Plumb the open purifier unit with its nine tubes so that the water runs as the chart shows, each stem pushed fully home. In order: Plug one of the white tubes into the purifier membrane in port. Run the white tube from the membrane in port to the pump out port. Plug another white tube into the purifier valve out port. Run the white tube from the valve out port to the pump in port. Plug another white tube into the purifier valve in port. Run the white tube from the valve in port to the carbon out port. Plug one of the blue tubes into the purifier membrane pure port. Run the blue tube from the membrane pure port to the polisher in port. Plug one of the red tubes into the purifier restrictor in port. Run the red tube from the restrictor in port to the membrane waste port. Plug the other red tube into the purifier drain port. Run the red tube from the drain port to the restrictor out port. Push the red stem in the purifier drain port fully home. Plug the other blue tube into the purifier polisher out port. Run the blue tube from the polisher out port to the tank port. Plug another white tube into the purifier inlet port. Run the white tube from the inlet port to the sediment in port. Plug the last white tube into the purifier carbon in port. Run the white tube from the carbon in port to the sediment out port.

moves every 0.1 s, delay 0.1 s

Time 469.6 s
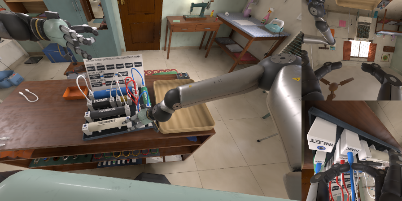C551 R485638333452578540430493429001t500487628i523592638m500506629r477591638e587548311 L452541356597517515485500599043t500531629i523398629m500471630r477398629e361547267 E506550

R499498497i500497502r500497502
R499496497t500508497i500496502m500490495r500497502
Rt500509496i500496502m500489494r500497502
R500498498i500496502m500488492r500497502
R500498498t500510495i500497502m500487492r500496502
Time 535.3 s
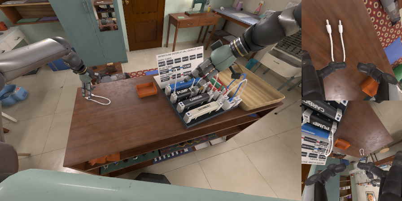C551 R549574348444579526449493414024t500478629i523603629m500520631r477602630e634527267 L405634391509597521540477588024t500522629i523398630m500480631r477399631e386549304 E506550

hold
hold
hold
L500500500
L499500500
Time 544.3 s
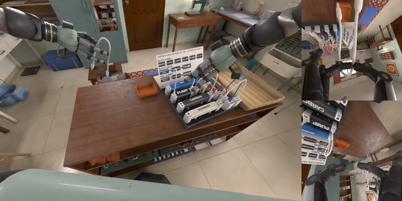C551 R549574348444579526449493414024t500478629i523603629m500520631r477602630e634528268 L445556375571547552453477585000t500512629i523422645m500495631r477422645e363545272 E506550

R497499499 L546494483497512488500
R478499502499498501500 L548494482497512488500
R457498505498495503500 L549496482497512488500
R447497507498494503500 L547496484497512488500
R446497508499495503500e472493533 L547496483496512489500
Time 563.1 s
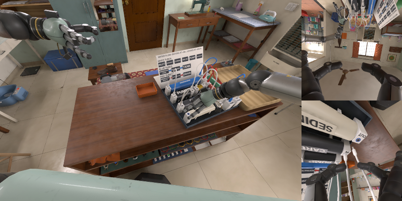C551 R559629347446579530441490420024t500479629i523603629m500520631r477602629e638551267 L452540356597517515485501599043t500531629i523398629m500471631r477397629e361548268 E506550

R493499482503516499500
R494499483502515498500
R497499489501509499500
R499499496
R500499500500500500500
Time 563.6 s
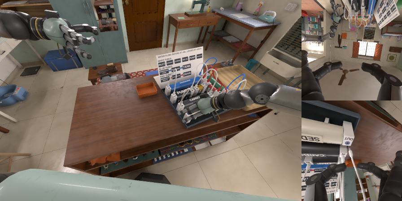C551 R557629342454579541428493431024t500479629i523603629m500520631r477602629e641552261 L452540356597517515485501599043t500531629i523398629m500471631r477397629e361548268 E506550

hold
R499500499501501500500
R495505500502507500500
R490511502504513500500e496503511
R488513504505516500500e493505515
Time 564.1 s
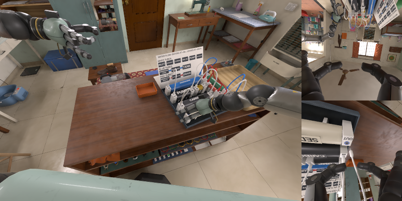C551 R555632344458577548421495439024t500479629i523603629m500520631r477602629e640553263 L452540356597517515485501599043t500531629i523398629m500471631r477397629e361548268 E506550

R487512505505517499500e491510519
R488512505505516499500e489511521 Le502500502
R489511505505514500500
R490509507504511500500
R491505510502507500500
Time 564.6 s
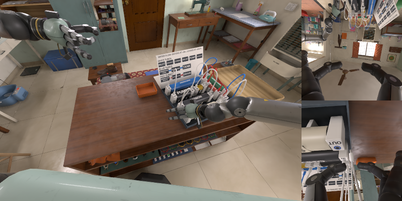C551 R549638348474573563407500462024t500479629i523603629m500520631r477602629e635558274 L452540356597517515485501599043t500531629i523398629m500471631r477397629e361548268 E506550

R493504513501504500500
R494502514
R497501509
hold
R501499499
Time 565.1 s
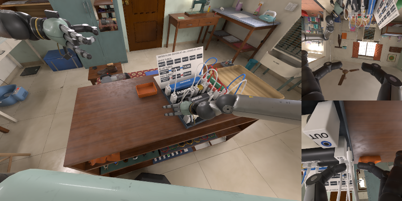C551 R547640353477573564406500466024t500479629i523603629m500520631r477602629e631559279 L453540356597517515485501599043t500531629i523398629m500471631r477397629e361548267 E506550

hold
Rt500502500m500498500
R501499498t500505500m500495500
R501499497t500505500
R501499497t500504500m500495500
Rt500503500m500495500
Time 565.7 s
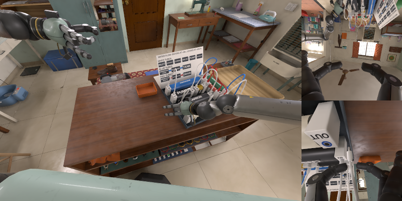C551 R547640352477573565406500466015t500483629i523603629m500515631r477602629e631559279 L452540356597517515485501599043t500531629i523398629m500471631r477397629e361548268 E506550

Rt500503500m500495500
Rt500503500m500495500
Rt500504500m500495500
Rt500504500m500495500
Rt500504500m500495500
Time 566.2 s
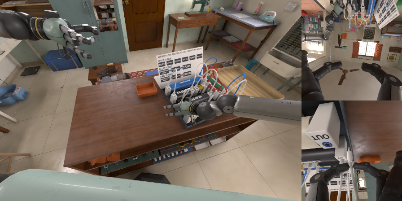C551 R547640352477573564406500466005t500487629i523603629m500509631r477602629e631559279 L452540356597517515485501599043t500531629i523398629m500471631r477397629e361548268 E506550

Rt500505500m500495500
Rt500505499m500494499
Rt500503498m500495497
Rt500507495i500496504m500489493r500496504
Rt500510493i500494505m500484489r500494505
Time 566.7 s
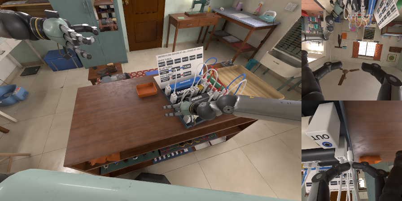C551 R547640352477573564406500466002t500488630i523602630m500508632r477602630e631559279 L452540356597517515485501599043t500531629i523398629m500471631r477397629e361548268 E506550

Rt500511492i500494505m500483488
Rt500511493i500494505m500483489r500494505
R501498499i500494505r500494505
R501490499499501500500i500493505r500493505
R501481500498502501500i500494504
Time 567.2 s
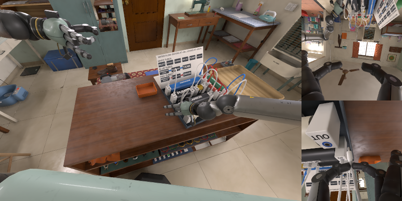C551 R547639352477573564406500466001t500489630i523594636m500507631r477594636e631558279 L452540356597517515485501599043t500531629i523398629m500471631r477397629e361548268 E506550

R501474501496503501500
R502473501495504502500i500495503r500495503e496478507
R504474500494502502500i500495503r500494503e499480504
R506479498494498501500i500495503r500494503e502486497
R509485495496493500500i500496502r500495502
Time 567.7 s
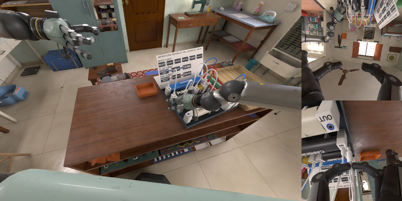C551 R548625353476578558405494469001t500489630i523585642m500507631r477584642e631549279 L452540356597517515485501599043t500531629i523398629m500471631r477397629e361548267 E506550

R512491491498488500500r500495502
R514496488499484501500i500498501r500495502
R514497488500482501500i500497501
R514498488501481500500
R513498488500482500500i500497501
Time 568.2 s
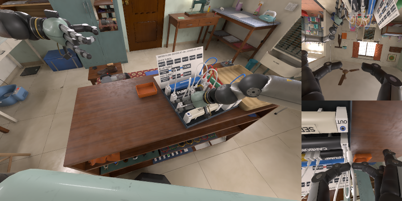C551 R554623348462579548416493446001t500489630i523581644m500507631r477579644e639550266 L452540356597517515485501599043t500531629i523398629m500471631r477397629e361548268 E506550

R513498488500482500500i500497501
R513498489500482500500
R513498488500482500500
R513498489500483500500
R508499493500489501500
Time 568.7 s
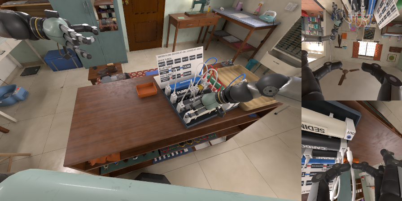C551 R561622341447579531442493419001t500489630i523578645m500507631r477578645e642550258 L452540356597517515485501599043t500531629i523398629m500471631r477397629e361548268 E506550

R503499497
hold
hold
hold
hold
R498508501499502501500e497499506
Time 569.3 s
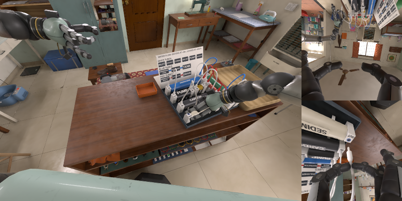C551 R562622340446578530445493417001t500489630i523578645m500507631r477578645e643550258 L452540356597517515485501599043t500531629i523398629m500471631r477397629e361548268 E506550

R495516502497504502500
R495517503498504502500
R495514502499503502500
R498508500
R500502499
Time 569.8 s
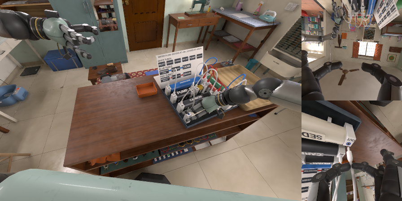C551 R559630342445578530440488421001t500489630i523578645m500507631r477578645e641552261 L452540356597517515485501599043t500531629i523398629m500471631r477397629e361548268 E506550

hold
hold
hold
R500501499499501499500
R500503499498501499500
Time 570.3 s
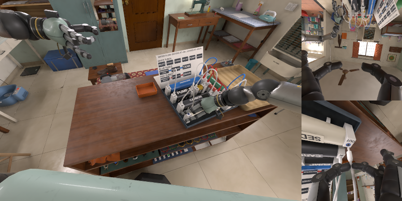C551 R559630342446579529440488421001t500489630i523578645m500507631r477578645e641552262 L452540356597517515485501599043t500531629i523398629m500471631r477397629e361548268 E506550

R499504499
R498505499
R498504500
R498503500
R499503500
